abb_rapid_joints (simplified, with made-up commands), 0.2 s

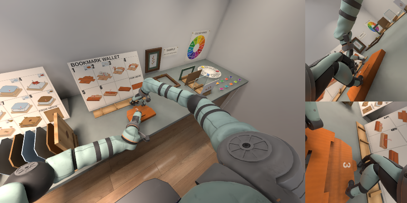R joints 53 45 -45 64 98 -69 -15, 591 -262 2, -10 -12 -99, 64 76 -16, 29, tips 13 10 91, 13 68 91, 5 37 62. L joints 69 3 -88 75 -3 -61 114, 482 -215 36, 48 -34 -81, -65 48 -59, 0, tips 11 -24 101, 16 -27 66, 5 -30 61. Torso joints 250. Base. Camera 126 -46 578, 57 -41 -72, -53 -85 6
T_ROB_R: MoveAbsJ [53.4,45.4,-45.1,63.6,98.0,-68.8,-14.8], v10, fine, tool0;
T_ROB_R: g_MoveTo 29.1;
T_ROB_R: Set_thumb [13.2,10.4,90.7];
T_ROB_R: Set_index [13.1,67.6,91.0];
T_ROB_R: Set_middle [4.9,36.7,61.6];
T_ROB_L: MoveAbsJ [68.7,3.5,-88.4,74.9,-2.9,-60.8,113.5], v10, fine, tool0;
T_ROB_L: g_MoveTo 0.0;
T_ROB_L: Set_thumb [11.3,-23.8,101.4];
T_ROB_L: Set_index [16.0,-27.2,66.3];
T_ROB_L: Set_middle [4.7,-29.9,60.8];
Set_torso [250.4];
Set_base [0.0,0.0,0.0];

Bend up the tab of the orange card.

T_ROB_R: MoveAbsJ [53.3,45.0,-45.1,62.9,97.8,-68.5,-15.5], v20, fine, tool0;
T_ROB_R: g_MoveTo 29.9;
T_ROB_R: Set_thumb [13.1,10.0,90.1];
T_ROB_R: Set_index [12.9,68.6,91.5];
T_ROB_R: Set_middle [4.9,36.7,62.1];
T_ROB_L: MoveAbsJ [68.4,3.0,-88.6,74.0,-3.6,-60.1,114.1], v20, fine, tool0;
T_ROB_L: g_MoveTo 3.5;
T_ROB_L: Set_thumb [13.6,-12.5,103.6];
T_ROB_L: Set_index [16.0,-27.0,66.6];
T_ROB_L: Set_middle [4.7,-29.4,61.0];
Set_base [0.0,0.1,0.0];
